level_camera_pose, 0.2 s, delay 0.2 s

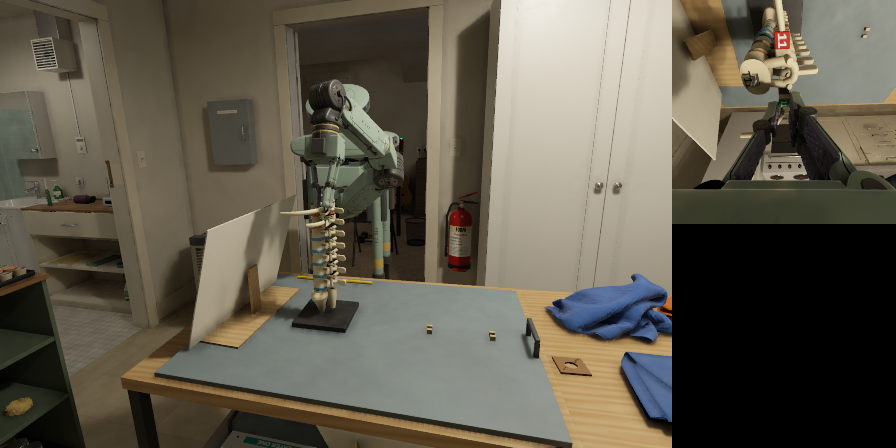R -38 162 887, -8 96 -28, 95 -1 -31, 12. Base. Camera 1355, -1 24 97, 100 4 0
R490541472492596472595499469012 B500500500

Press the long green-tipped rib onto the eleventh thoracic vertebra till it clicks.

R491542472492596472595499469000
